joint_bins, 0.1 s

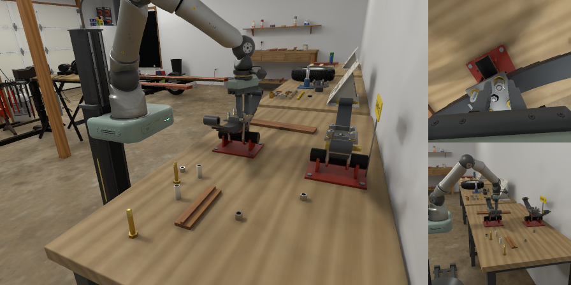R joints 36 40 57 108 -41 55 -116, 526 57 960, 0 0 -100, -40 -91 0, 28. Torso joints 533. Base. Camera 829 -833 1216, -40 84 -37, 91 42 -3

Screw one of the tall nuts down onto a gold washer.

128 128 128 128 128 128 128 65 128 128 128 128
